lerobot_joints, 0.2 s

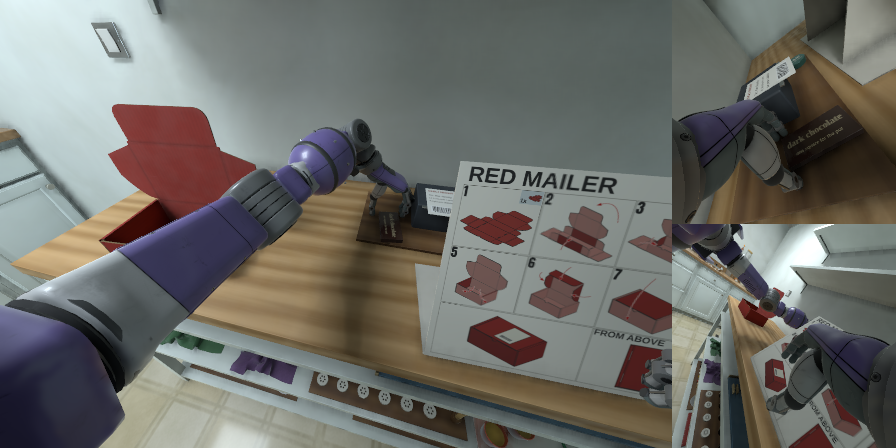R joints 25 46 35 126 116 -88 -42, 350 -241 127, 16 47 -87, 27 83 50, 67, tips 15 6 124, 21 88 126, 4 88 125, -13 88 121. L joints 103 15 -41 34 77 -78 -61, 691 121 23, 1 -3 -100, -37 93 -3, 66, tips 15 -3 124, 21 -84 126, 4 -84 125, -12 -85 122. Torso joints 366. Base. Head 26 40. Camera 181 37 395, 69 33 -64, 43 -90 0
{"right_j1.pos": 25.0, "right_j2.pos": 46.1, "right_j3.pos": 34.9, "right_j4.pos": 126.0, "right_j5.pos": 115.9, "right_j6.pos": -87.7, "right_j7.pos": -42.3, "right_grip.pos": 69, "right_thumb_x.pos": 14.5, "right_thumb_y.pos": 6.2, "right_thumb_z.pos": 124.3, "right_index_x.pos": 20.7, "right_index_y.pos": 87.9, "right_index_z.pos": 125.6, "right_middle_x.pos": 3.8, "right_middle_y.pos": 87.7, "right_middle_z.pos": 124.9, "right_ring_x.pos": -12.9, "right_ring_y.pos": 88.2, "right_ring_z.pos": 121.1, "left_j1.pos": 103.3, "left_j2.pos": 14.7, "left_j3.pos": -41.3, "left_j4.pos": 34.5, "left_j5.pos": 77.4, "left_j6.pos": -77.7, "left_j7.pos": -60.6, "left_grip.pos": 69, "left_thumb_x.pos": 15.0, "left_thumb_y.pos": -2.9, "left_thumb_z.pos": 124.5, "left_index_x.pos": 21.4, "left_index_y.pos": -84.0, "left_index_z.pos": 125.7, "left_middle_x.pos": 4.1, "left_middle_y.pos": -83.7, "left_middle_z.pos": 125.2, "left_ring_x.pos": -12.3, "left_ring_y.pos": -85.1, "left_ring_z.pos": 122.0, "t1.pos": 366.0, "forward.pos": 0.0, "left.pos": 0.0, "turn_left.pos": 0.0, "pan.pos": 25.7, "tilt.pos": 40.0}

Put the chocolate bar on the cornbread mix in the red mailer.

{"right_j1.pos": 25.0, "right_j2.pos": 46.1, "right_j3.pos": 34.9, "right_j4.pos": 126.0, "right_j5.pos": 115.9, "right_j6.pos": -87.7, "right_j7.pos": -42.3, "right_grip.pos": 69, "right_thumb_x.pos": 14.6, "right_thumb_y.pos": 6.0, "right_thumb_z.pos": 124.2, "right_index_x.pos": 20.5, "right_index_y.pos": 87.7, "right_index_z.pos": 125.6, "right_middle_x.pos": 3.8, "right_middle_y.pos": 87.8, "right_middle_z.pos": 125.0, "right_ring_x.pos": -12.8, "right_ring_y.pos": 88.4, "right_ring_z.pos": 121.1, "left_j1.pos": 103.2, "left_j2.pos": 14.8, "left_j3.pos": -41.2, "left_j4.pos": 34.5, "left_j5.pos": 77.5, "left_j6.pos": -77.6, "left_j7.pos": -60.7, "left_grip.pos": 78, "left_thumb_x.pos": 16.0, "left_thumb_y.pos": 2.0, "left_thumb_z.pos": 123.5, "left_index_x.pos": 21.4, "left_index_y.pos": -88.9, "left_index_z.pos": 125.7, "left_middle_x.pos": 4.1, "left_middle_y.pos": -88.0, "left_middle_z.pos": 125.3, "left_ring_x.pos": -12.3, "left_ring_y.pos": -89.4, "left_ring_z.pos": 122.1, "t1.pos": 366.0, "forward.pos": 0.0, "left.pos": 0.0, "turn_left.pos": 0.0, "pan.pos": 25.7, "tilt.pos": 40.0}
